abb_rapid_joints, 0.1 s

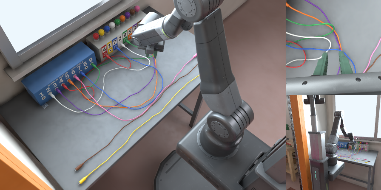R joints 1 37 98 -13 39 63, 529 -103 892, 10 -14 -98, -82 -58 0, 24. Torso joints 443. Base. Camera -32 518 1847, 38 -38 -84, -71 -71 0
MoveAbsJ [1.1,37.4,98.5,-12.8,38.8,63.3], vmax, fine, tool0;
g_MoveTo 24.4;
Set_torso [443.4];
Set_base [0.0,0.0,0.0];

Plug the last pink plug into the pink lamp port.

MoveAbsJ [7.2,36.6,100.3,-13.3,38.0,65.1], vmax, fine, tool0;
